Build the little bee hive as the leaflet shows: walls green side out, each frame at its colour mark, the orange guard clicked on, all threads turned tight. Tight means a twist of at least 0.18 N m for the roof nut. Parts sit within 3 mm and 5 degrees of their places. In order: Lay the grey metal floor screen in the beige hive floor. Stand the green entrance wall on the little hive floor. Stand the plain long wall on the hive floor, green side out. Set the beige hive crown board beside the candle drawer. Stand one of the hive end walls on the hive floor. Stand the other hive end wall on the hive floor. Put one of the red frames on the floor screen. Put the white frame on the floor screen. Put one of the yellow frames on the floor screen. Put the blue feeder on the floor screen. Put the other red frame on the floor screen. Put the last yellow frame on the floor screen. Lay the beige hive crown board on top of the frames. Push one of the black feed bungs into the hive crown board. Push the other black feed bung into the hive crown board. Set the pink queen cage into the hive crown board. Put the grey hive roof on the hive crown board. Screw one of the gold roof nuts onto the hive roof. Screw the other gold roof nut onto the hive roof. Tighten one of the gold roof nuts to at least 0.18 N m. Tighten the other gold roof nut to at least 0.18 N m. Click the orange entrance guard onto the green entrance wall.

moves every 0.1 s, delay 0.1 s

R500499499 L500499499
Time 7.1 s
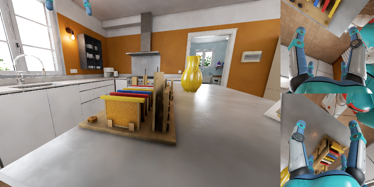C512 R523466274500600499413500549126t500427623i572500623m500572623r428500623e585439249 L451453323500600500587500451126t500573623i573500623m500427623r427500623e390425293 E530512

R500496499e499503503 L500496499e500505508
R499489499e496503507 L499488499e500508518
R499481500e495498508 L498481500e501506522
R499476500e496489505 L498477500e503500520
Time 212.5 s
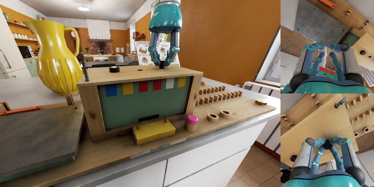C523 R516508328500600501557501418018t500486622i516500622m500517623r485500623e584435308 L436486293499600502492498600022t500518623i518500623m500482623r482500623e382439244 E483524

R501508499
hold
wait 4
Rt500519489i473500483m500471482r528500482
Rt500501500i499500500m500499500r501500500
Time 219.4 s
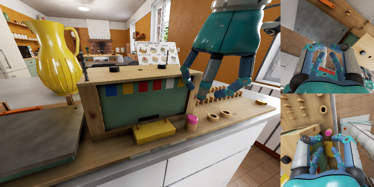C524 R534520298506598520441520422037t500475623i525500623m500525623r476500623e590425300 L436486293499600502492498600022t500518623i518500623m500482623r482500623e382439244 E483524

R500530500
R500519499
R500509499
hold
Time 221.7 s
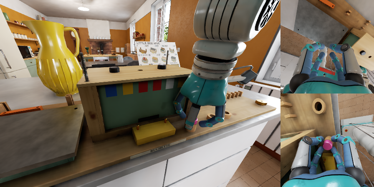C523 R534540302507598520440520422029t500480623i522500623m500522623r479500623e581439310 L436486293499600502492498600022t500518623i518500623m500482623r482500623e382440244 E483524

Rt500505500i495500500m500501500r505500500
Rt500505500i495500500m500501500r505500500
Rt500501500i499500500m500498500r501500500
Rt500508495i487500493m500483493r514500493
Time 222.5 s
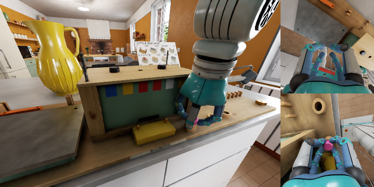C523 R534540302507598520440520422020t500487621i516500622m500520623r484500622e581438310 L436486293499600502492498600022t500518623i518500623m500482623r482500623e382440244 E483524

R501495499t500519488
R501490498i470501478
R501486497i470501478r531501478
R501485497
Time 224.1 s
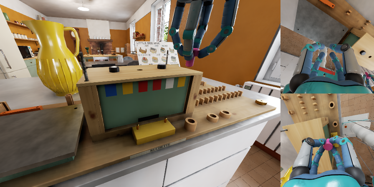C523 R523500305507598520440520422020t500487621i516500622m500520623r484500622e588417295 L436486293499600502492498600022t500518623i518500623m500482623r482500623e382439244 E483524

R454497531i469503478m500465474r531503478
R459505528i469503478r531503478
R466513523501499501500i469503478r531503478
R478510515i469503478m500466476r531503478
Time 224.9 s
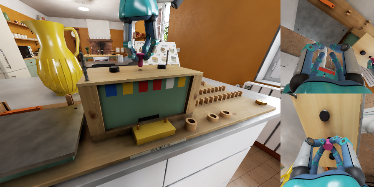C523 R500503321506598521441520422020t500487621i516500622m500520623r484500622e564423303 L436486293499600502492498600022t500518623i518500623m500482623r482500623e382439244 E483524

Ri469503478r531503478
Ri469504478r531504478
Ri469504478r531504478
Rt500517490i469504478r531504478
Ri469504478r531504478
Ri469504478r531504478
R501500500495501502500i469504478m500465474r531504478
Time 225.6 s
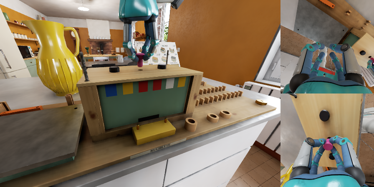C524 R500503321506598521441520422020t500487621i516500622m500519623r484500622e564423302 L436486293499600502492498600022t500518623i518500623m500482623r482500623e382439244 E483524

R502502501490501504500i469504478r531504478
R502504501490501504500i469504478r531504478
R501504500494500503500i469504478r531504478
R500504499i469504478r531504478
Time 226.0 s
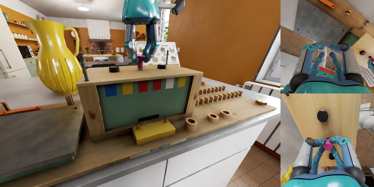C524 R500505321502600509439508421020t500487621i516500622m500519623r484500622e567427305 L436486293499600502492498600022t500518623i518500623m500482623r482500623e382439243 E483524

R500505499499500501500i469504478r531504478
R501505499i469504478r531504478
R501503499i469504478r531504478
R501501499t500517490i469504478m500465475r531504478
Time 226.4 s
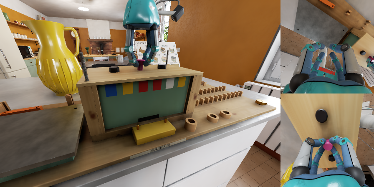C524 R500508321501600507439506421020t500487621i516500622m500519623r484500622e567428306 L436486293499600502492498600022t500518623i518500623m500482623r482500623e382439244 E483524

Ri469504478r531504478
Ri469504477m500465474r531504477
R500498499i469504477r531504477
Ri469504478r531504478
Ri469505478r531505478
Rt500516491i469505478r531505478
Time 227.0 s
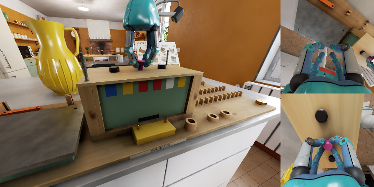C524 R500508321501600507439506421020t500486622i516500622m500519623r484500622e567429306 L436486293499600502492498600022t500518623i518500623m500482623r482500623e382439244 E483524

Ri469505478r531505478
R500499499500500499500i469505478r531505478
R500501499i469505478r531505478
R500502499500500498500i469505478r531505478
R500503498500500497500i469505478r531505478
R500503498i469505478r531505478
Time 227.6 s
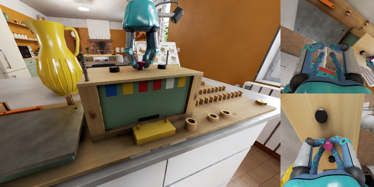C524 R500509321502600507439507421020t500486622i516500622m500519623r484500622e566429306 L436486293499600502492498600022t500518623i518500623m500482623r482500623e382439244 E483524

R500502499500500499500i469505478r531505478
Ri469505478r531505478
R501499499i469505478r531505478
Ri469505478r531505478
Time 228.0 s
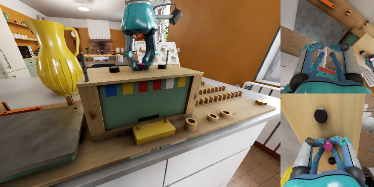C524 R500510321505600507440508421020t500486622i516500622m500519623r484500622e565429306 L436486293499600502492498600022t500518623i518500623m500482623r482500623e382439244 E483524

Rt500512493i475504484m500472482r525504484 Lt500503500i502500500m500498500r498500500
Rt500504498i491502496m500489496r509502496
Rt500499500i501500500m500501500r499500500
Rt500498500i502500500m500502500r498500500
Rt500497500i503500500m500503500r497500500
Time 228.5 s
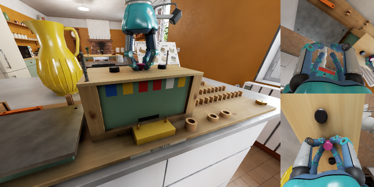C524 R500510321505600507440509421023t500485622i518500623m500521623r482500623e565429306 L436486293499600502492498600027t500520623i520500623m500480623r480500623e382439244 E483524

Rt500496500i503500500m500504500r497500500
Rt500490500i508500500m500508500r492500500
Ri507500500m500510500
Rt500494501m500510501
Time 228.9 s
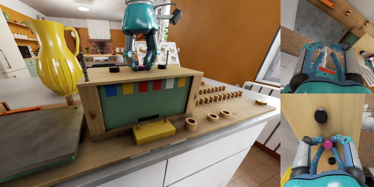C524 R500510321505600507440509421033t500478622i523500623m500524622r478500623e565429306 L436486293499600502492498600027t500521623i520500623m500480623r480500623e382439244 E483524

Rm500509501
R500497499
R500487499 L499500498500498499500
R501477500500499500500m500503501 L496502497501494498500
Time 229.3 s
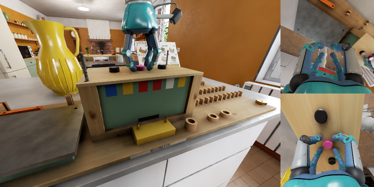C524 R500509321505600507440508421045t500474623i526500623m500532623r474500623e565429306 L436486293500600502491498600027t500521623i520500623m500480623r480500623e382439244 E483524

R507478501500496500500m500496500 L491506495502486494500
R516484503499491500500m500494500 L485510492503479489500
R532487507498482499500m500494500 L479515490502471485500
R545487511498475499500 L477517489500467482500
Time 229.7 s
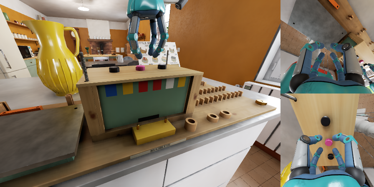C524 R505501322504600506448508415043t500474623i527500623m500529623r473500623e570427305 L431490291511599506467498595027t500521623i520500623m500480623r480500623e376442237 E483524

R555485514498470499500 L477518488498465481500e474514456
R559484515498468499500 L476518488496466480500e479511455
R560484516497467499500 L475519488494466479500
R559485515497467499500e547508482 L476519489492468478500
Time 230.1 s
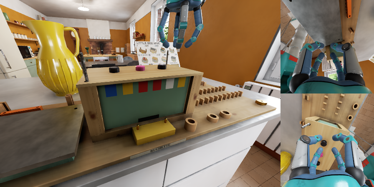C523 R529495329503600504490505401040t500474623i527500623m500527623r473500623e592429302 L421499286535593514427518566027t500521623i520500623m500480623r480500623e365448219 E483524

R559485516498466500500e543508480 L476519489490469478500
R558484515498467500500 L476519489488470477500
R553486514498470500500 L476519489486471476500
R544488512499474500500 L475519489485473476500
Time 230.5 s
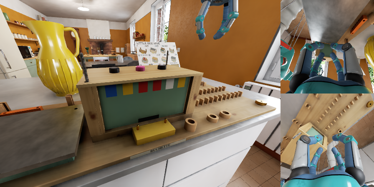C523 R554489336501600501538501407040t500474623i527500623m500527623r473500623e611433294 L411507281556580522418553521027t500521623i520500623m500480623r480500623e361453202 E483524

R529491508499483500500 L475519489483474475500
R515495503500491500500 L476518489482476475500
R505497501500496499500 L476519489480478474500
R501498500 L476519489478480473500
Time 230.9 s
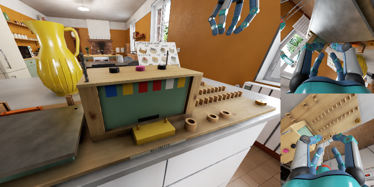C523 R565486340500600500557500418040t500474623i527500623m500527623r473500623e618436290 L400516277574561529444579476027t500521623i520500623m500480623r480500623e360457194 E483524

L476520490477482473500
L477522490477484473500
L480532491479487476500
R500499499 L483541493482491480500
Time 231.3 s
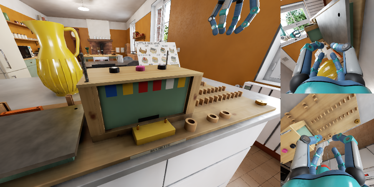C523 R565486340501600500558499418040t500474623i527500623m500527623r473500623e618436290 L390526272586539533488578438027t500521623i520500623m500480623r480500623e359464194 E483524

L489535495488494486500
L494521497494497493500
L498509498
hold
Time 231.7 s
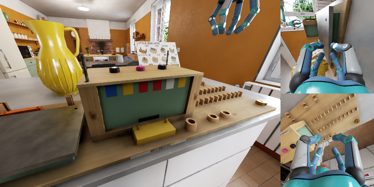C524 R565486340501600500557499418040t500474623i527500623m500527623r473500623e618436290 L386539270589529534506568427027t500521623i520500623m500480623r480500623e358476200 E483524

hold
hold
hold
L505502500500500500500
L511506501500500499500
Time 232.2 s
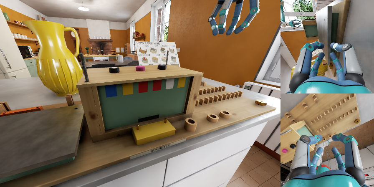C523 R565486340501600500557499418040t500474623i527500623m500527623r473500623e618436290 L386539270589529534506568427027t500521623i520500623m500480623r480500623e358476200 E483524

L515507503
L515505505
L510502503
hold
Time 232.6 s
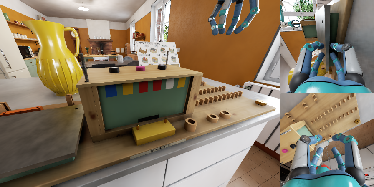C523 R565486340501600500557499418040t500474623i527500623m500527623r473500623e618436290 L392542272590528534507568427027t500521623i520500623m500480623r480500623e359478201 E483524

L501499499
hold
Lt500495500i495500500m500505500r504500500
Lm500506500r505500500
Lt500495500i495500500
Lt500494500i500500499m500501499r505500500
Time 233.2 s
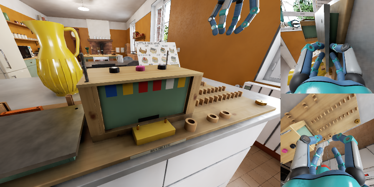C523 R565486340501600500557499418040t500474623i527500623m500527623r473500623e618436290 L392542272590528534507568427022t500517623i518500624m500482624r482500623e359478201 E483524

Lt500495500i500500499r505500500
Lr505500500
Lt500500499r506500500
Lr504500499
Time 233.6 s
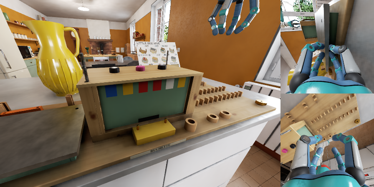C523 R565486340501600500557499418040t500474623i527500623m500527623r473500623e618436290 L392542272590528534507568427018t500513624i518500623m500482623r487500624e359478201 E483524

Lt500484491i479500489m500521489r521500487
Lt500471480i463500471m500537471r536500468
L500498500t500465469i456500454m500545453r542500450
L499493499500500498500t500467470r541500452
L498487499501500496500r541500453
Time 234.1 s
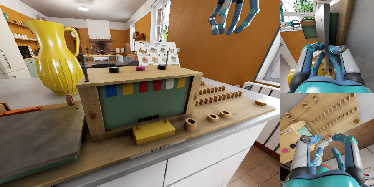C523 R565486340501600500557499418040t500474623i527500623m500527623r473500623e618436290 L392542272590527534507568427014t500510622i517500623m500483623r490500623e359479201 E483524

L497479498502500494500t500468471r540500454e499494500
L496473498503500492500t500469472r540500455
L497473498503500492500
L499474498503500493500t500471474i457500454m500544452r539500457
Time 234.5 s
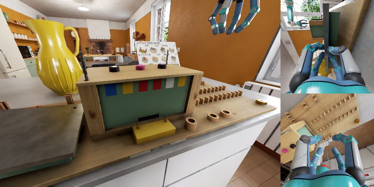C524 R565486340501600500557499418040t500474623i527500623m500527623r473500623e618436290 L392534272592517535515569429011t500508621i516500623m500484623r491500621e358476201 E483524

L500470499503501493500t500472475m501543453
L501464500504501490500
L501460500505500488500
L501459499505500488500t500473476i457499455m501544453r539499458
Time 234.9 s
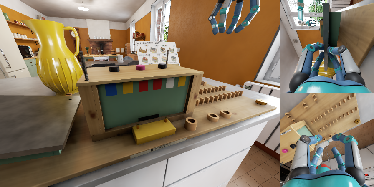C524 R565486340501600500557499418040t500474623i527500623m500527623r473500623e618436290 L391521272593506535522570432010t500507620i516500622m500484623r491500621e358473198 E483524

L501454499504500491500
L501451499503500493500
L501452499t501473477i457499454m501544452r539499459
L502458499501501497500
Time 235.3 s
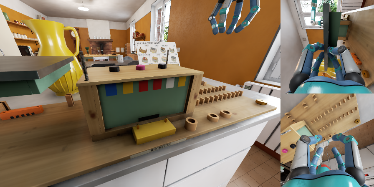C524 R565486340501600500557499418040t500474623i527500623m500527623r473500623e618436290 L391502272593494536530570435010t500507620i516500623m500484623r491500621e359467194 E483524

L501471499t501473477i457499454m501544452r539499459
L501483499i457499454m501544452r539499459
L500492499t501473477i457499453m501544451r539498459
Li457498453m501544451r539498459
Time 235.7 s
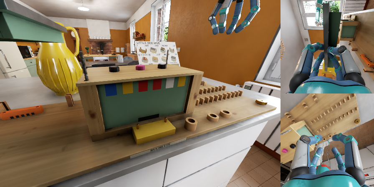C523 R565486340501600500557499418040t500474623i527500623m500527623r473500623e618436290 L392490272593493535530570435010t500507620i516500623m500484623r491500621e359461190 E483524

Lt501473478i457498453m501544451r539498459
L501498499t501474478i457498453m501544451r539498460
L501498499501500497500t501474479i457498453m501544451r538498460
Lt501474478i457498453m501544450r538498460
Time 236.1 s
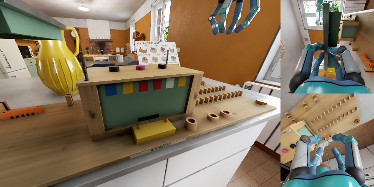C524 R565486340501600500557499418040t500474623i527500623m500527623r473500623e618436290 L392489272593492535530570435010t500507620i516500623m500484623r491500621e359461190 E483524

Lt501474479i457498453m501544450r538498460
Lt501474479i457498453m501544450r538498461
Lt501474479i457498452m501544450r538498461
L503497500t501474479i457498452m501544449r538498461
L507497502t501475480i457498452m501544449r538498461
L516497507t501475480i457498452m501544449r538498461
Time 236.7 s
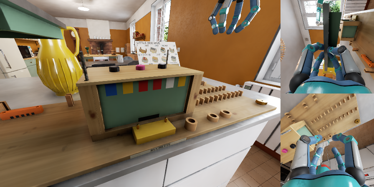C523 R565486340501600500557499418040t500474623i527500623m500527623r473500623e618436290 L392489272593492535531570436010t500507620i516500623m500484623r491500621e359461190 E483524

L526497512t501475480i457498452m501544449r538497462
L534496516t501475481i457498452m501544449r538497462
L538496518t501475480i457498451m501544448r538497462e499503514
L540496519500500497500t501475481i457498451m501544448r538497462e499504517
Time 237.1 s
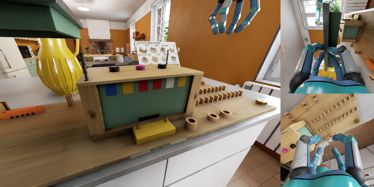C524 R565486340501600500557499418040t500474623i527500623m500527623r473500623e618436290 L402489277593492535531570436010t500507620i516500623m500484623r491500621e359462193 E483524

L540497519t501475481i457498451m502544448r538497462
L540497519t501476481i457498451m502544448r538497463
L540496519t501476481i457498451m502544448r538497463
L540495519t501476482i457498451m502544448r537497463
